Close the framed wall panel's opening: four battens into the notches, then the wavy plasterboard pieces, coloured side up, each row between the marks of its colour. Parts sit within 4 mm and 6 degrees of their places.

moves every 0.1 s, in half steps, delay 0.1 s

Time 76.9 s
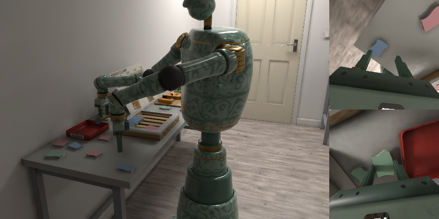C520 R405667690500600501449500414051e473614716 L445657559501600500486500599065e500571526

R547456468499576501500
R552470466499582501500
R553482465499584499500
R554490463499584499500
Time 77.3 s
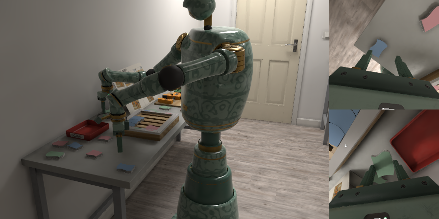C520 R414659683499600501412500453051e477615720 L446657559501600500486500599065e500571526

R553496465499584499500
R552498466499584499500
R552500466499584501500e513504510
R550500468499584501500e513504507
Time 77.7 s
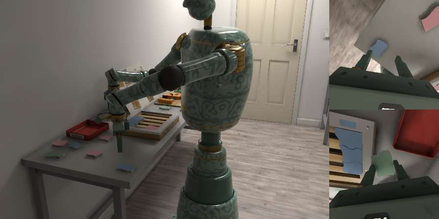C520 R425658676500600500401500512051e479615723 L446657559501600500486500599065e500571526

R550502468497584500500e509502508
R550500468499582499500e504500507
R552500466500582500500e503500506
R549500466499584501500e502498504
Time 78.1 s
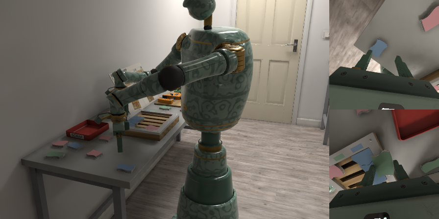C520 R436658669500600500426500567051e481616724 L446657559501600500486500599065e500571526

R552500466499584501500e501500501
R554500466499584499500e501502499
R554502463499584499500e500504494
R556504462499582501500e500506492
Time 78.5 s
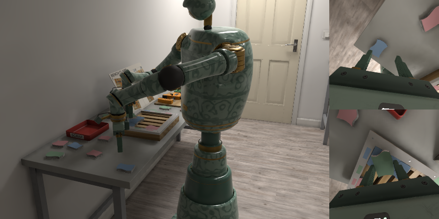C520 R447658662500600500478500598051e481616724 L446657559501600500486500599065e500571526

R553504465499574501500e501508490
R547506471499562501500
R536512476499544499500
R526516481499524499500
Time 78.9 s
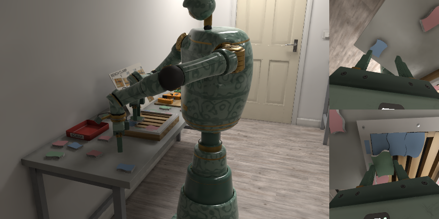C520 R457659655499600500528501596051e482618722 L446657559501600500486500599065e500571526

R515518490500512500500
R508518497
R503516500
R500510500
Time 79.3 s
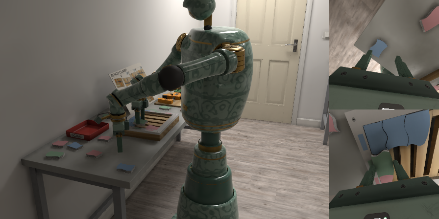C520 R460663653500600500535500593051e484620721 L446657559501600500486500599065e500571526

hold
hold
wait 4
R503500497500502500500
R506500494500504500500
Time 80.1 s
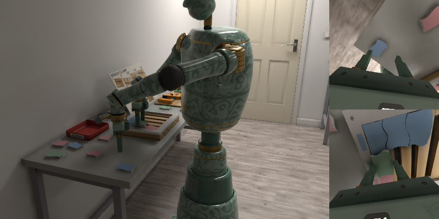C520 R460664653500600499536500593051e484620721 L446657559501600500486500599065e500571526

R507500496
R504502498
R500506500
R500510500
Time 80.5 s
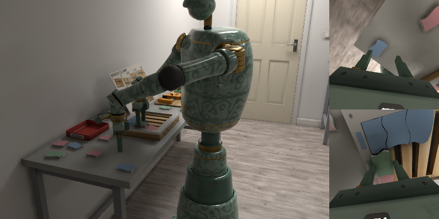C520 R461665652500600500537500593051e484621720 L446657559501600500486500599065e500571526

R500512500
R500510500
R500506500
hold
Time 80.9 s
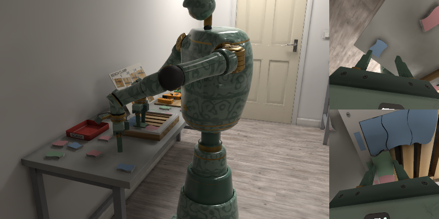C520 R461667652500600500537500593051e485622720 L446657559501600500486500599065e500571526

hold
hold
R501498499500500500531 L500500500500500500496
hold
hold
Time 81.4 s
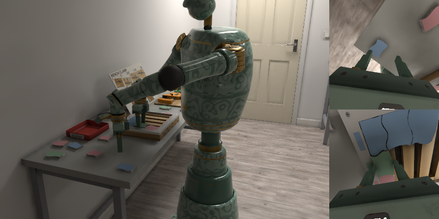C520 R461667652500600499537500593068e485622720 L445657559501600500486500599061e500571526

hold
R500492500 L504498510500502500500
R499476501e494494500 L510498524500504500500
R492462512 L515498539500510500500
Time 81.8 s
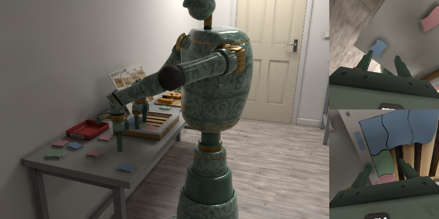C520 R461666652500600500537500593082e485621720 L446657561501600500487500599061e500571527

R478454526 L517498552500516500500
R459460546 L518500559500518500500
R441472565 L520500560500520500500
R431484578e505472544 L521500562500522500500
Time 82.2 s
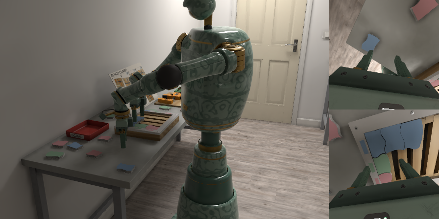C520 R454658659500600499537501593082e481614727 L449657572501600500498500600061e497570531

R427492582e511478538 L521498562500524500500
R428498581e509480531 L520498560500524500500
R427498582e505482524 L520498560500524500500
R431500578e502486518 L520502560500522500500
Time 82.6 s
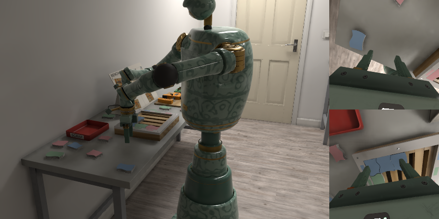C520 R439656676500600499537501593082e483610734 L454657585501600500515500599061e494571537

R438498571e497488511 L521502562500520500500
R449498556e496490504 L521504556500516500500
R461498543501500501500e496494502 L518506548501512501500
R477498527 L512508531
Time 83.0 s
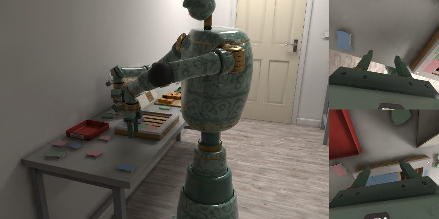C520 R426656690500600499537501593082e483608735 L458658597501600499529500596061e491572543

L506504514501502499500
hold
R501500499
hold
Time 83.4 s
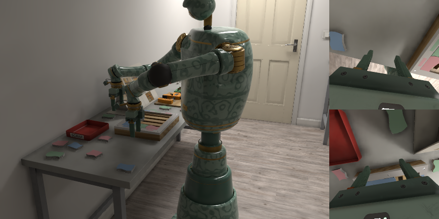C520 R424656692500600499537501593082e482607735 L459659600501600500530500595061e490572545

B501502500
B505509500
B511519500
B516529500
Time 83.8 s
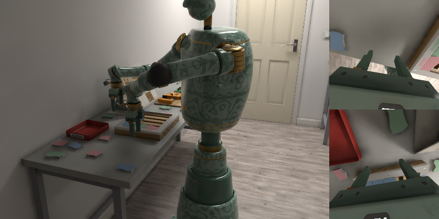C520 R424657690500600499537501593082e482608731 L458659598501600500530500595061e489573540

B520537500
R500498497 B523543499
B525546499
B525546499
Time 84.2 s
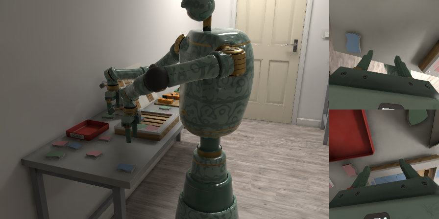C520 R420656671500600499537501593082e478608712 L455659579501600500531500595061e486572521

B524544500
B522539500
B518532500
B513524500
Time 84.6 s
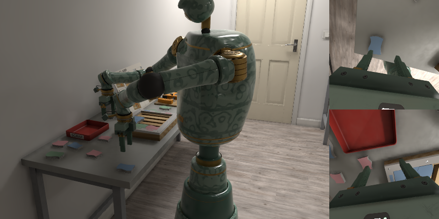C520 R416656651500600499537501593082e475608693 L451659559501600500531499595061e482573502

B507513500
hold
hold
hold
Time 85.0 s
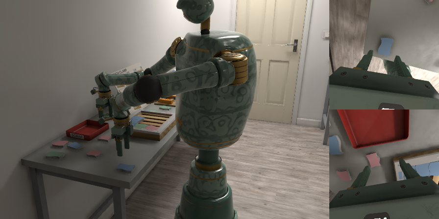C520 R415656646500600499537501593082e474608689 L450659553501600500531499595061e482573498

hold
hold
L503516500
L504534504
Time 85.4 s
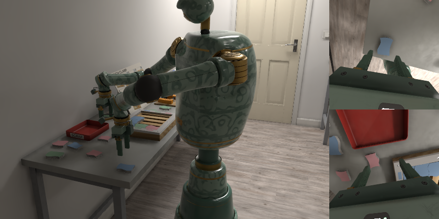C520 R415656646500600499537501593082e474608689 L450659554501600500531500595061e482573499

L507552504
L507562501
L506558500
L504546501
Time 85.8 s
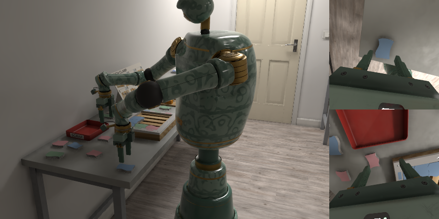C520 R415656646500600499537501593082e474608689 L451671554501600500531500595061e482582501

L503534503
L501524501
L500516500
L500510500
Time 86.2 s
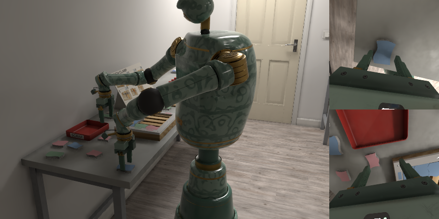C520 R415656646500600499537501593082e474608689 L452678555501600500531500595061e483586503

L500506500
hold
hold
hold
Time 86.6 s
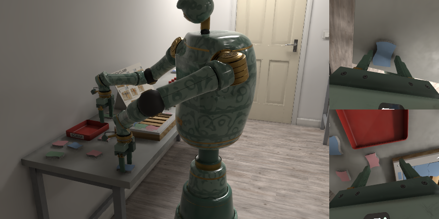C520 R415656646500600499537501593082e474608689 L451679554501600500531500595061e483587503

R500500500500500500509 L501498499500500500460
L501498499500500500460
L500498500500500500460
L501500501500500500490
R500498508500502500500 L501490501500500500490
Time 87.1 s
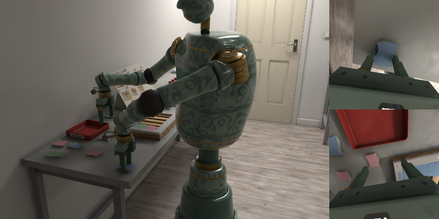C520 R415657646500600499537501593091e474608689 L451679554501600500531500595049e483587503

R498498526500508500500 L501472499500500500490
R496498548500518500500 L498454496500506500500
R493498568500528500500 L496438490500516500500
R491498588500542500500 L493438485500530500500
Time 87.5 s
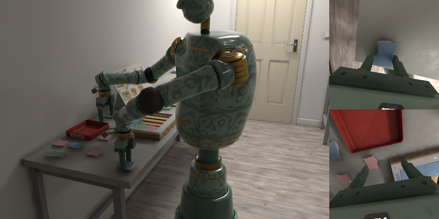C520 R414656653500600499546501589091e476605694 L451672554501600500534500594049e483581500

R490500604501556501500e526476536 L491452478500544500500
R489498616501566501500e526476533 L488466475499552499500
R487498618501570501500 L487472471499556499500
R486498619501572501500 L485478469500558500500
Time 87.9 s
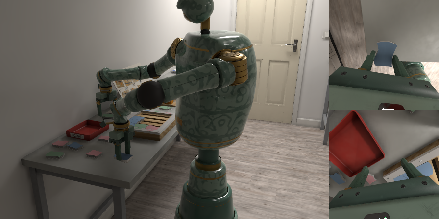C520 R412656676500600499578501562091e481599701 L449662549501600500563500578049e484576495

R486498619501570501500 L485484469500558500500
R486502619501568501500 L485490469500556500500
R487510618501564501500 L485494469500556500500
R490520604501554501500 L485496466500556500500
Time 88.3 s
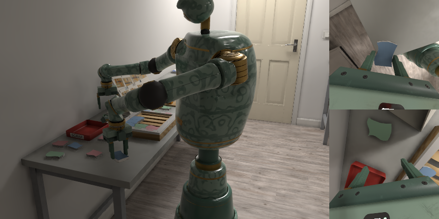C520 R409657701500600499599500515091e480595703 L446659543501600500589499545049e486577490

R493530577501540501500 L484496468499556501500
R496536548501524501500 L484498468499558501500
R496536524 L485500466499558501500
R497528509503500500500 L484500465499556499500
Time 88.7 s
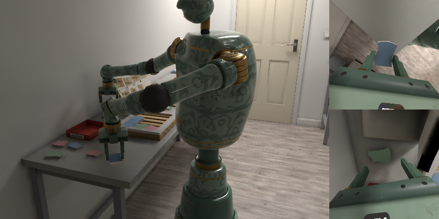C520 R407664716499600499599500489091e477597699 L442659536500600499600500505049e488579487

R500522500 L484500465500558500500
R500514500 L482498464500558500500
R501506499 L482498461500556500500e507502490
L484500462500548500500
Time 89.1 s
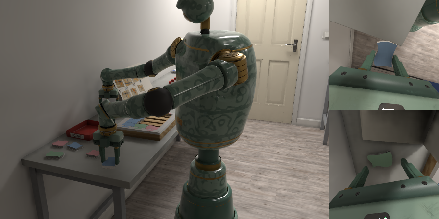C520 R407668717500600500599500489091e476598697 L438659528500600499593499463049e490580485

R500500500 L484500465499538501500
R500500500 L490500476499524501500
L494498489500512500500
hold
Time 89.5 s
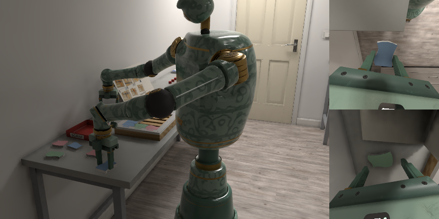C520 R407668716500600500599500489091e476599697 L435659522500600499581500442049e491581484

hold
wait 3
L500498503
hold
hold
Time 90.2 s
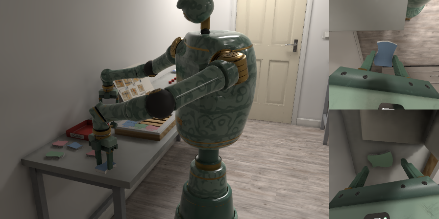C520 R407668716500600500599500489091e476598697 L435659522500600499581499441049e491581484

hold
R494512494
R488528489
R488536489
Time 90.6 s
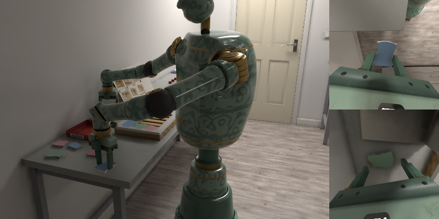C520 R406671715500600500599500489091e473600695 L435659522500600499581499441049e491581484

R491534495
R497526497
R500520500
R501514501
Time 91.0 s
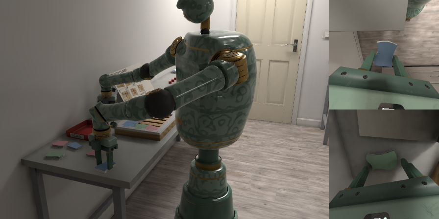C520 R404677714500600500599500489091e470601691 L435659522500600499581499441049e491581484

R500510500
R500504500
hold
hold
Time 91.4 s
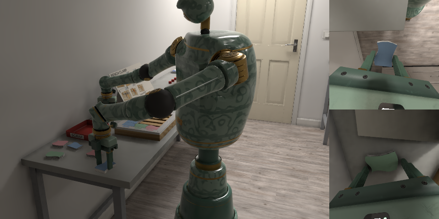C520 R404679714500600500599500489091e469602690 L435659522500600499581499441049e491581484

R501498501500500500460
R501498501500500500460
R500498500500500500460
R501500499500500500490
R501490499500500500490
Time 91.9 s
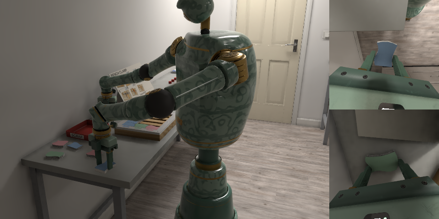C520 R404679714500600500599500489076e469602690 L435659522500600499581499441049e491581484

R501472499500500500490
R503450494500494500500
R507432484500484500500
R518426467500462500500
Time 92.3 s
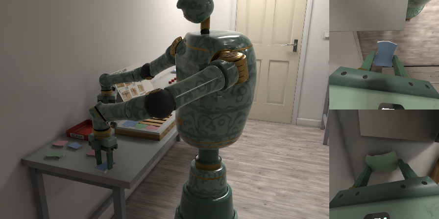C520 R405671714499600501600501493076e474600696 L435659522500600499581499441049e491581484

R531434447499436499500
R542452432497420497500
R548470427497412497500e545482534
R549486431497412497500e537490525
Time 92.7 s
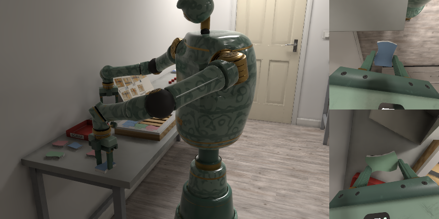C520 R411659702498600501592501539076e485595705 L435659522500600499581499441049e491581484

R551496435498412496500e534492519
R552500436498412496500e532492516
R554500441499412499500e531496513
R558500445499410499500e534498513
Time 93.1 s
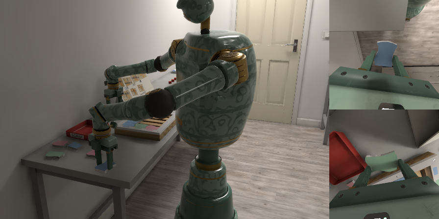C520 R422658689499600500550500586076e493593709 L435659522500600499581499441049e491581484

R560500449498412496500e531502511
R561500450498412496500e531504508
R562500452499412499500e536506506
R567500456499412499500e540508505
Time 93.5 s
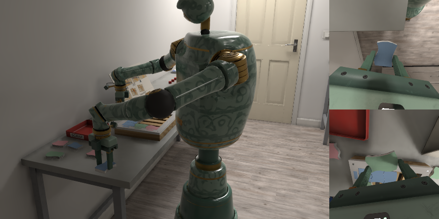C520 R434658678500600500488500599076e500594711 L435659522500600499581499441049e491581484

R570500459499414499500e541510503 L503500500
R575500461500412497500e547512503
R580502463500414497500e551514502
R580506466500422497500
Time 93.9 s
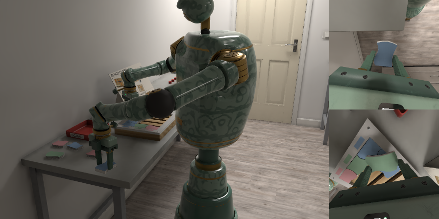C520 R450658670500600500430500571076e510597711 L435659522500600499581499441049e491581484

R567508473499438499500
R550512482499456499500
R536518488500474500500
R522520494500488500500
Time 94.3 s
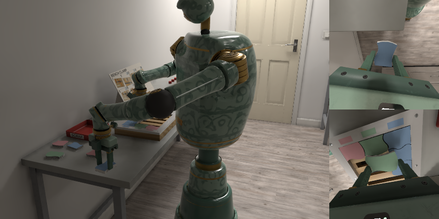C520 R463660665501600500407501537076e518599711 L435659522500600499581499441049e491581484

R510520498
R503516500
R500508500
R500504500
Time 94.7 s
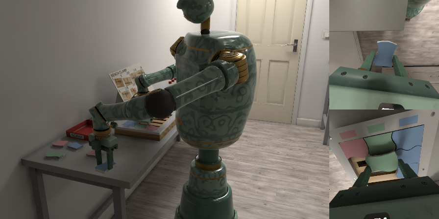C520 R465664664501600500406501534076e520600710 L435659522500600499581499441049e491581484

hold
hold
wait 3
R504498507
R509498511e518502498
